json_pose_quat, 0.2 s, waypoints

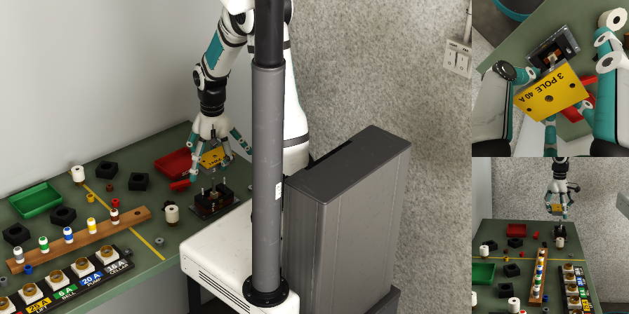R 434 -141 133, 0 -1 -100, 99 -11 0, 59, tips 0 -37 146, 90 -29 145, 21 31 146, -22 31 146, -95 -31 143. Base. Camera -748 928 1250, 59 -57 -57, -70 -71 -1
{"arm": {"position": [0.434, -0.141, 0.133], "rotation": [0.002, 0.744, 0.668, -0.002], "gripper": 0.059, "thumb": [0.000, -0.037, 0.146], "index": [0.090, -0.029, 0.145], "middle": [0.021, 0.031, 0.146], "ring": [-0.022, 0.031, 0.146], "little": [-0.095, -0.031, 0.143]}, "base": [0.000, 0.000, 0.000]}

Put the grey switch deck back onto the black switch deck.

{"arm": {"position": [0.419, -0.122, 0.129], "rotation": [-0.001, 0.744, 0.668, -0.002], "gripper": 0.044, "thumb": [0.000, -0.027, 0.142], "index": [0.089, -0.029, 0.146], "middle": [0.018, 0.024, 0.143], "ring": [-0.017, 0.022, 0.143], "little": [-0.099, -0.032, 0.141]}}
